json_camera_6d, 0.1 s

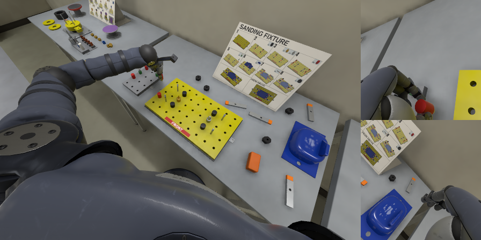R 549 75 257, 0 48 88, 43 -79 43, 96, tips 15 -12 123, 21 106 124, 4 106 125, -13 107 122, -28 104 102. L -111 -252 703, 0 48 88, -2 88 -48, 7, tips 15 -31 124, 15 -63 125, 6 -44 67, -10 -40 59, -21 -39 54. Base. Head 21 61. Camera 580, 0 -48 -88
{"right": {"position": [0.549, 0.075, 0.257], "rotation": [-0.903, -0.377, 0.207, 0.431, -0.792, 0.434], "gripper": 0.096, "thumb": [0.015, -0.012, 0.123], "index": [0.021, 0.106, 0.124], "middle": [0.004, 0.106, 0.125], "ring": [-0.013, 0.107, 0.122], "little": [-0.028, 0.104, 0.102]}, "left": {"position": [-0.111, -0.252, 0.703], "rotation": [1.000, 0.014, -0.011, -0.018, 0.876, -0.483], "gripper": 0.007, "thumb": [0.015, -0.031, 0.124], "index": [0.015, -0.063, 0.125], "middle": [0.006, -0.044, 0.067], "ring": [-0.010, -0.040, 0.059], "little": [-0.021, -0.039, 0.054]}, "base": [0.000, 0.000, 0.000], "head": [0.364, 1.068]}

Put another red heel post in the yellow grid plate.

{"right": {"position": [0.548, 0.075, 0.257], "rotation": [-0.903, -0.377, 0.207, 0.430, -0.792, 0.433], "gripper": 0.096, "thumb": [0.015, -0.012, 0.123], "index": [0.021, 0.106, 0.124], "middle": [0.004, 0.106, 0.125], "ring": [-0.013, 0.107, 0.122], "little": [-0.028, 0.104, 0.102]}, "left": {"position": [-0.067, -0.234, 0.696], "rotation": [1.000, 0.015, -0.011, -0.019, 0.875, -0.484], "gripper": 0.000, "thumb": [0.017, -0.045, 0.120], "index": [0.017, -0.049, 0.121], "middle": [0.006, -0.044, 0.065], "ring": [-0.010, -0.041, 0.057], "little": [-0.021, -0.040, 0.052]}, "base": [0.000, 0.000, 0.000], "head": [0.364, 1.068]}
